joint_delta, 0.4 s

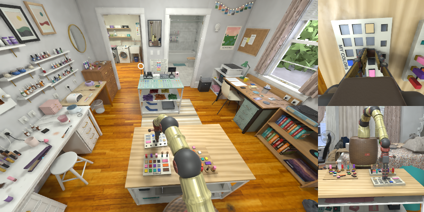R joints 0 61 21 56 0 42 98, 763 5 51, -1 0 -100, -99 13 1, 27. Torso joints 387. Base. Camera 67 170 1092, 76 -20 -62, -25 -97 0

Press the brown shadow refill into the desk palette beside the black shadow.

R500504499497499500496491 B500500500
